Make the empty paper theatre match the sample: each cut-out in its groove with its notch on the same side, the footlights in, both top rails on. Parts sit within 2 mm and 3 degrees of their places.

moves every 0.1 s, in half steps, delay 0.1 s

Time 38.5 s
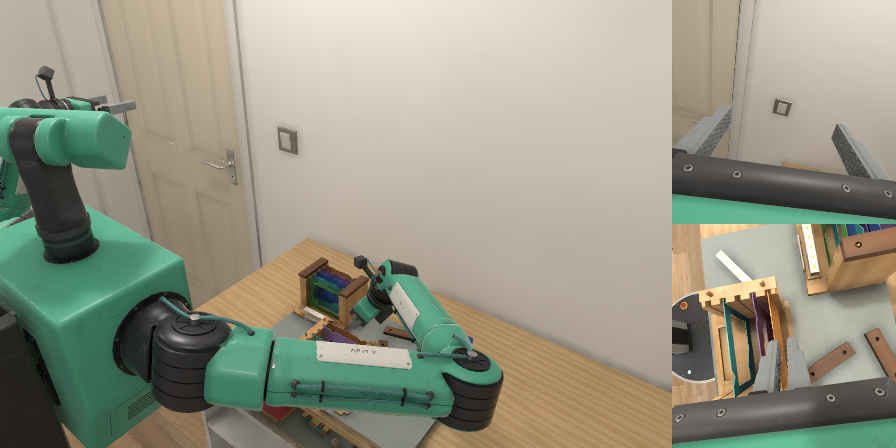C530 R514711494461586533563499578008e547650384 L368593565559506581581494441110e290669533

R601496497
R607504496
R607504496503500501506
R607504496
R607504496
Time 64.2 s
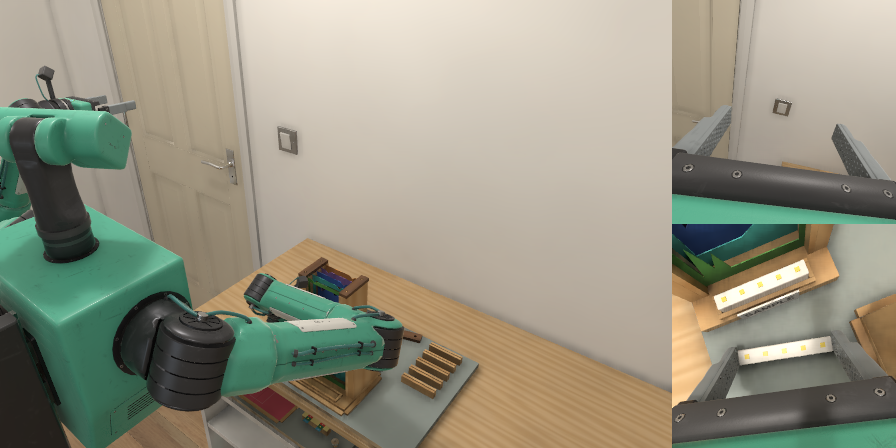C530 R477742522540586532563500422099e519677439 L368593565559506581581494441110e290669533

R499480498
R501460497
R501440497
R502420499
R502406499
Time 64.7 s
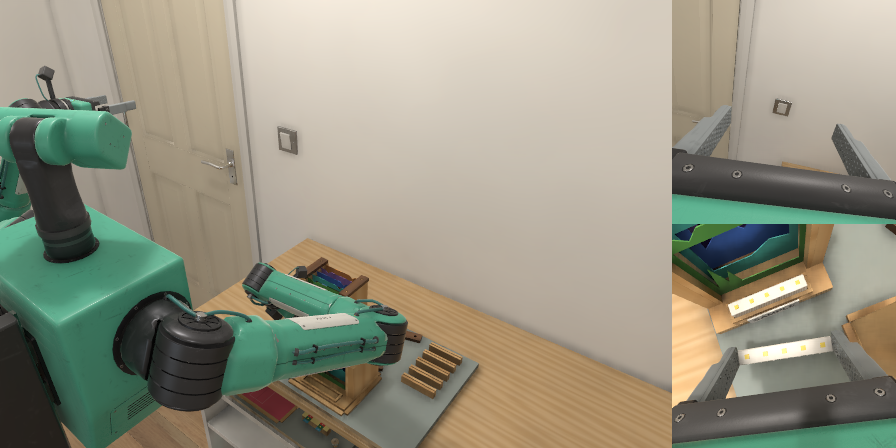C530 R477732523540586532563500422099e521674440 L368593565559506581581494441110e290669533

R503400493
R505408485498498501500
R511426468497496502500e527460486
R516450449495494503500e534470468
R523474426494492506500e541482445
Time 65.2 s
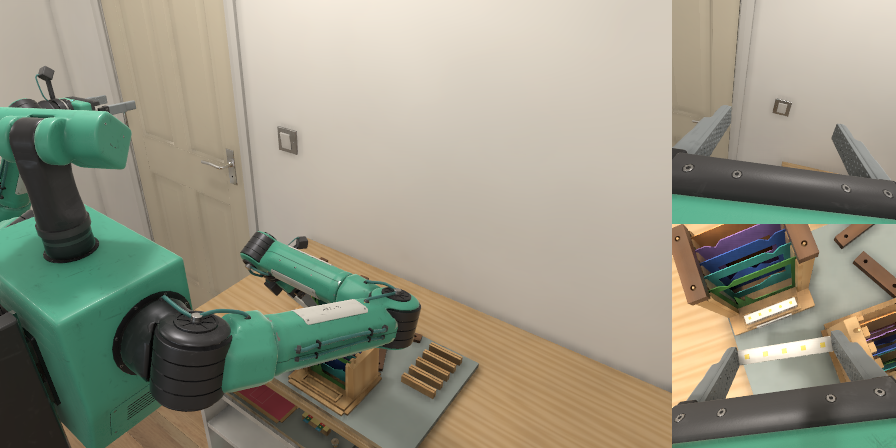C530 R479710518538587532564499423099e526663439 L368594565559506581581494441110e290669533

R527488409491490508500
R532496402491488508500
R531500400490488506500
R530502398488490507500
R529502401488490507500
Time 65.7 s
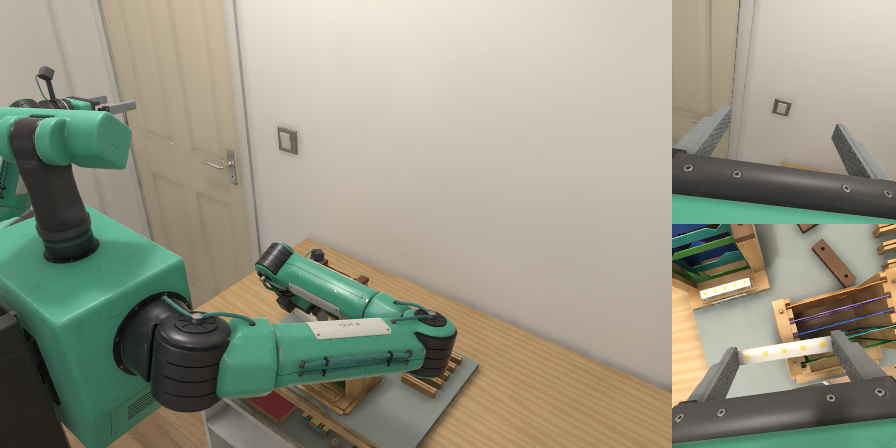C530 R486707494530591528572498431099e539660419 L368593565559506581581494441110e290669533

R528510406490490506500
R523520418491490505500e522490412
R518536440493492504500
R511552463
R505570481
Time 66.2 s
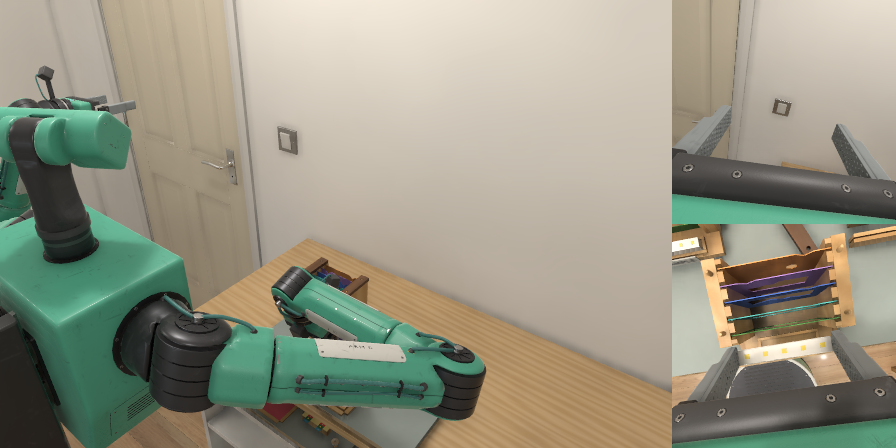C530 R493714474523594523578496437099e545658396 L368593565559506581581494441110e290669533

R502578492
R500576496
R499564498500500500500e492524502
R499546498
R499526498
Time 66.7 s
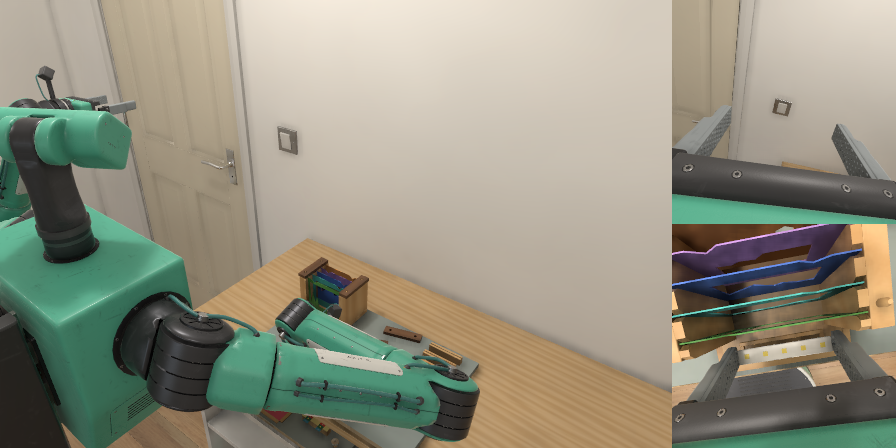C530 R493733473523595522578496437099e543667392 L368593565559506581581494441110e290669533

R498512497
hold
hold
hold
R499504498501498502500
R497510499
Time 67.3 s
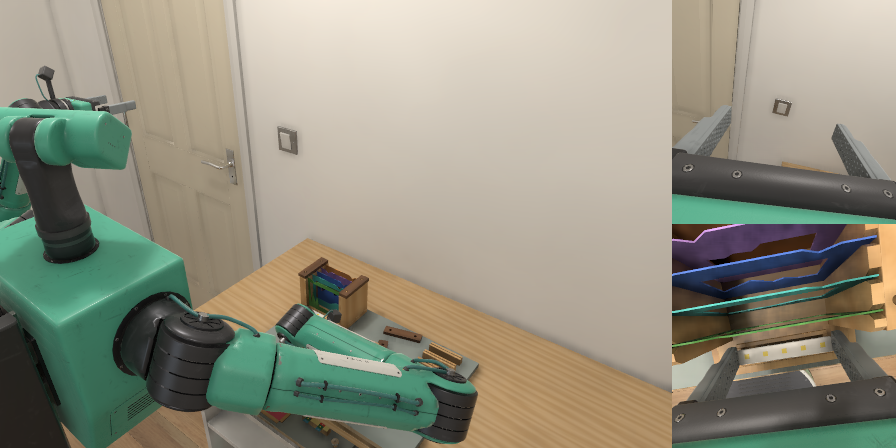C530 R493736472523595522578496437099e542668392 L368593565559506581581494441110e290669533

R499512498
R499510498
R499508498
R497504499
R498502501503500498500
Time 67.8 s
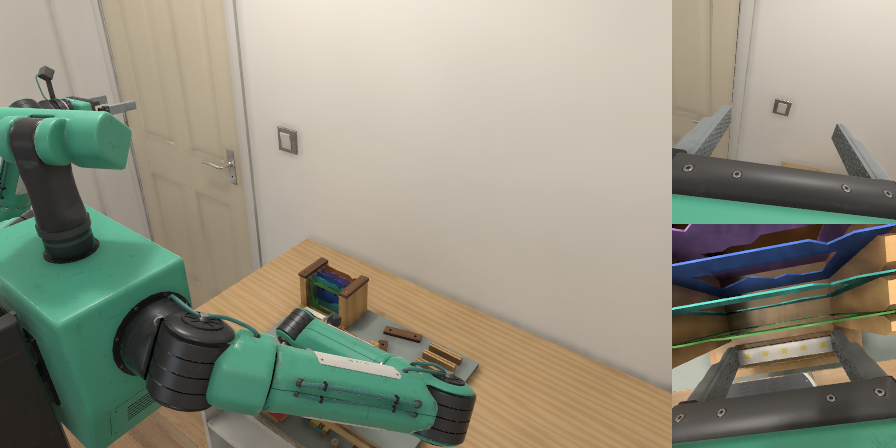C530 R493738473523595523578496438099e542670392 L368593565559506581581494441110e290669533

R499502503506500499500
R501502502515500493500
R499502498523500488500
R500504496525500487500
R500504496519500489500
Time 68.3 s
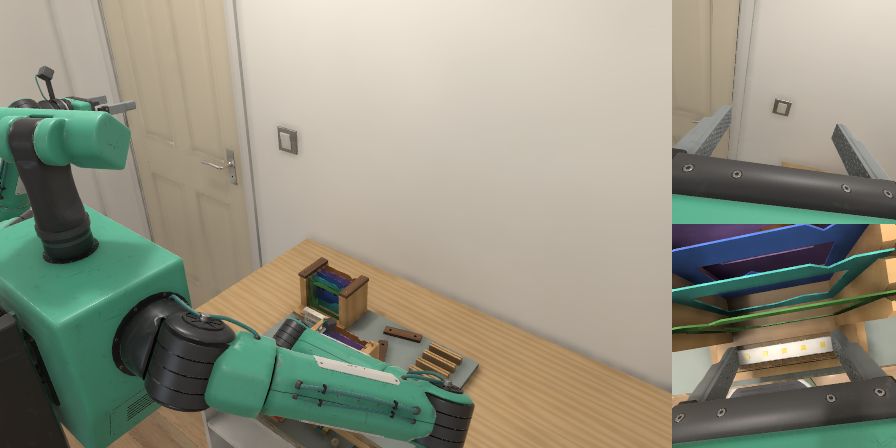C530 R492739473529590534578499437099e541672390 L368593565559506581581494441110e290669533

R500502496510500494500
hold
hold
hold
R501502497501500502511
hold
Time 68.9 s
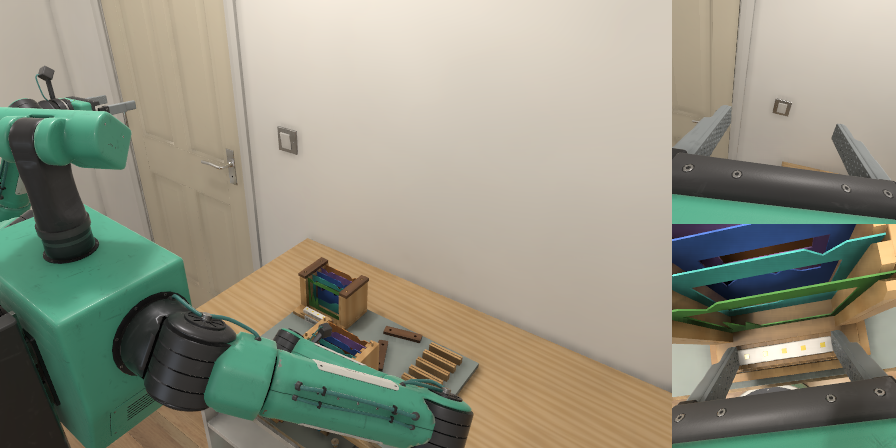C530 R492740473532586540578500437099e540674387 L368593565559506581581494441110e290669533

hold
hold
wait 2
R501492497
R501480497
R500458500e509478507
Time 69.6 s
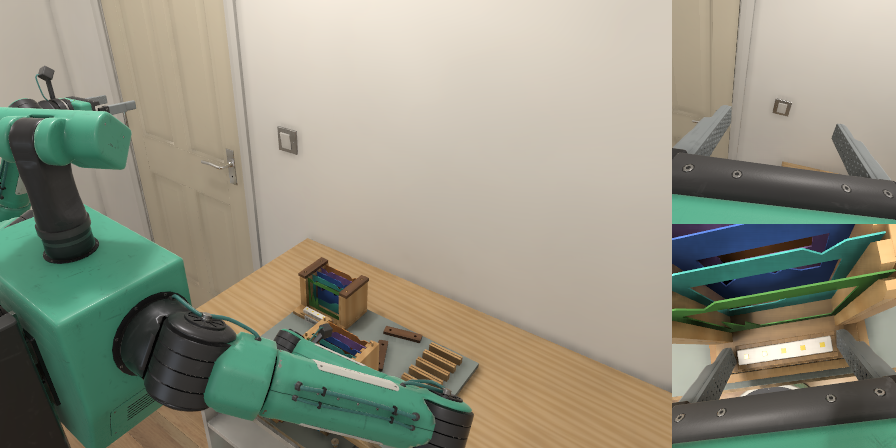C530 R492740473532586540578500437110e540674387 L368593565559506581581494441110e290669533

R500438500e511470507
R499418498e514462508
R501406497e514458508
R504404502e514454512
R509414507497498499500
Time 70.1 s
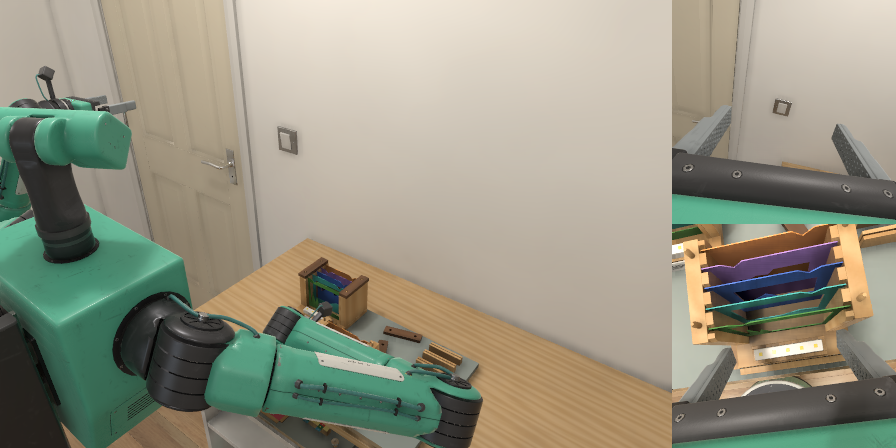C530 R492722473532586540578501437110e543666388 L368593565559506581581494441110e290669533

R523434519497492502500
R538462533495486503492
R554490547493482504500
R565510557492480507486
R573518563492478507500e504480502
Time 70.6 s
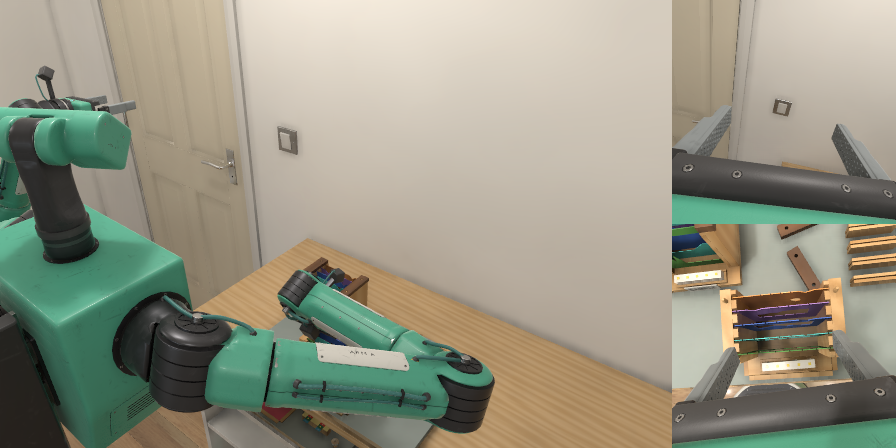C530 R500708480526588539583499445102e546656388 L368593565559506581581494441110e290669533

R573520563491476505488
R573520563490474503500
R573520563491476505488
R568524559493478504500
R563528553492478502488
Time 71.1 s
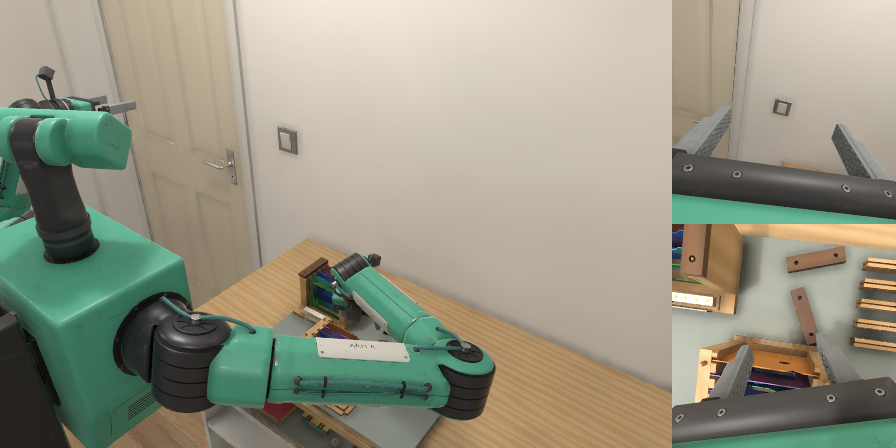C530 R520713498513593535593500464066e547653392 L368593565559506581581494441110e290669533

R548540541494484501500e493506539
R533554527496490500496
R516562511499494498500
R505560501500498500496
R501546497
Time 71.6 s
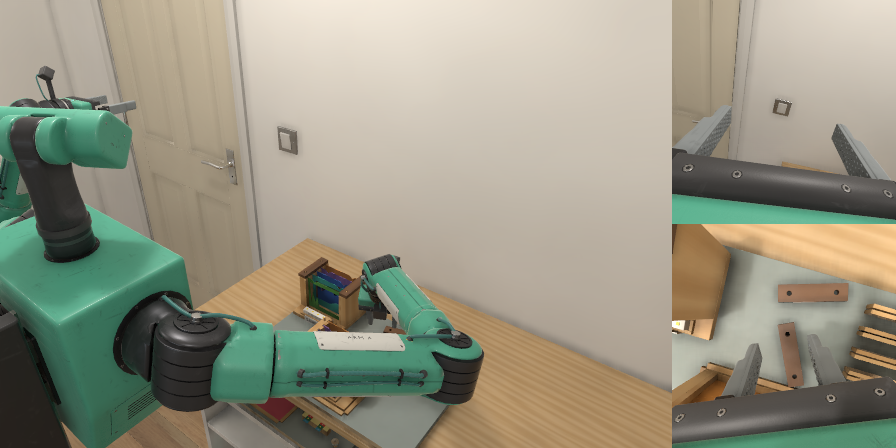C530 R531725508508595531597500477050e545656401 L368593565559506581581494441110e290669533

R500528496
R499512498502500499500
hold
hold
hold
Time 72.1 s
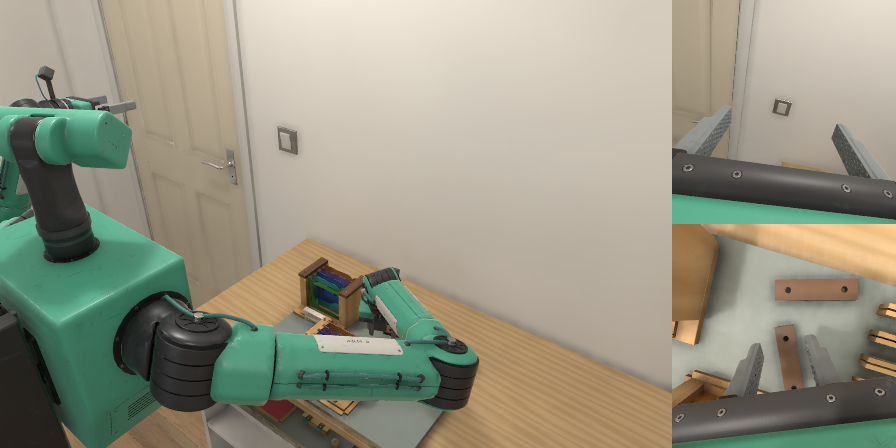C530 R531733508508595531597500477046e544659401 L368593565559506581581494441110e290669533

R500508496
R500522493
R500538493500502500500
R500546496
R500542496
R500528496
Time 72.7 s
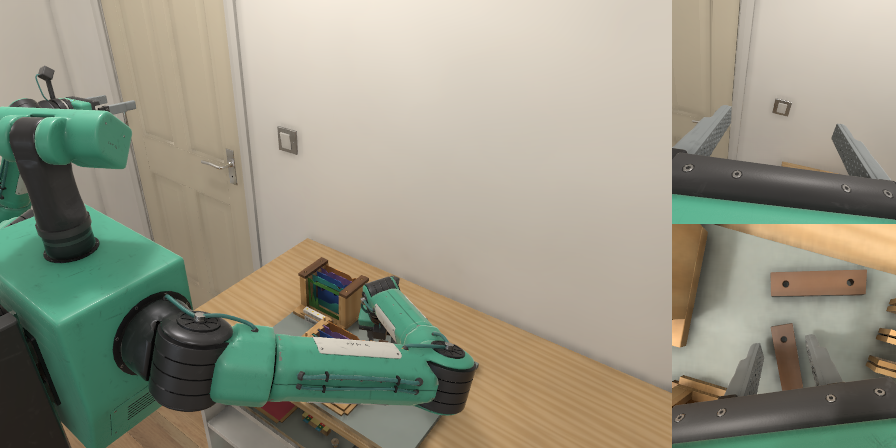C530 R532740508508595531597500477046e542663402 L368593565559506581581494441110e290669533

R499512498
hold
R501500497
R500500496500500500468
hold
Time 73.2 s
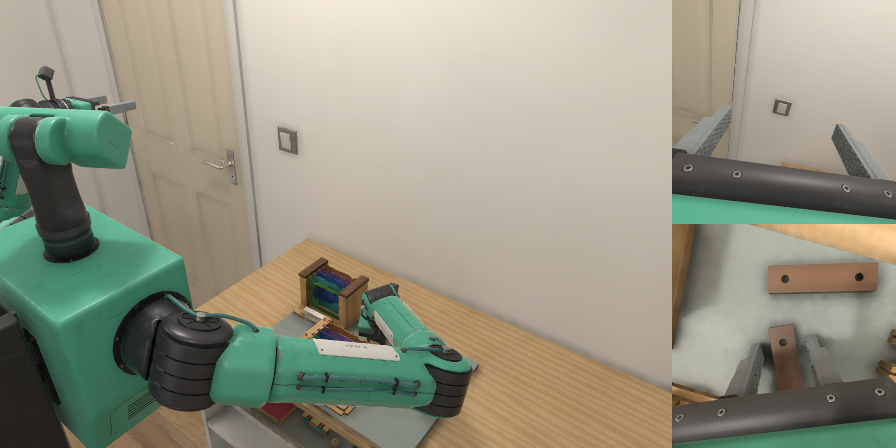C530 R532744508508595531597500477046e542665402 L368593565559506581581494441110e290669533

hold
hold
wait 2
R499492498
R499480498
R502458499e508474502
